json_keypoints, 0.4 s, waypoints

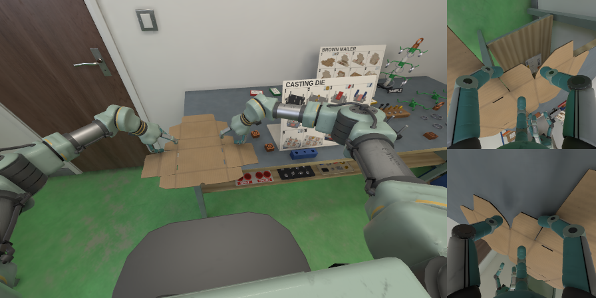R 654 -122 34, 37 34 -87, -91 32 -26, 70, tips 0 -44 147, 35 20 147, -38 22 146. L 653 178 30, 33 -38 -87, 94 25 25, 72, tips 0 44 147, 38 -22 147, -38 -22 147. Base. Head -8 48. Camera 105 -10 560, 66 -9 -75, -14 -99 0
{"right": {"points": [609.8, -162.6, 137.6, 694.6, -136.0, 45.4, 613.0, -107.8, 21.9], "thumb": [0.0, -44.2, 146.8], "index": [35.4, 19.5, 147.0], "middle": [-37.6, 22.1, 146.2]}, "left": {"points": [613.1, 223.4, 134.0, 695.7, 189.6, 41.7, 609.9, 167.0, 18.7], "thumb": [0.0, 44.1, 146.5], "index": [38.0, -21.7, 146.9], "middle": [-37.9, -21.5, 146.9]}, "base": [0.0, 0.0, 0.000], "head": [-0.140, 0.836]}

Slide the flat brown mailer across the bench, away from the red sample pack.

{"right": {"points": [566.0, -190.9, 136.0, 650.3, -157.3, 44.1, 560.8, -133.7, 20.3], "thumb": [0.0, -44.4, 146.8], "index": [42.6, 26.4, 147.6], "middle": [-38.1, 22.5, 146.1]}, "left": {"points": [568.4, 198.1, 134.7, 650.3, 162.8, 42.3, 564.2, 141.6, 19.4], "thumb": [0.0, 44.5, 146.5], "index": [38.9, -22.3, 146.9], "middle": [-38.8, -22.3, 146.9]}, "base": [-0.2, -0.1, 0.000]}
